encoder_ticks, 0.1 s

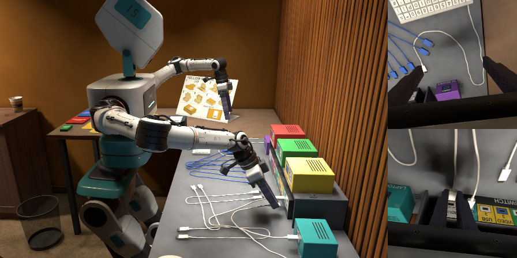R joints 98 49 -113 94 68 -52 55, 623 -276 50, 52 1 -86, -1 100 0, 16. L joints 121 67 -109 108 97 -86 34, 469 340 182, 21 -2 -98, 9 100 0, 128. Torso joints 311. Base. Camera 453 -1187 634, -10 94 -33, 99 10 -2
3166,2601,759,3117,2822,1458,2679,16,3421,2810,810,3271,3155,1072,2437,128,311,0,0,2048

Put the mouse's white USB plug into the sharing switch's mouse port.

3164,2585,764,3091,2840,1455,2661,0,3421,2810,810,3271,3155,1072,2437,128,311,0,0,2048
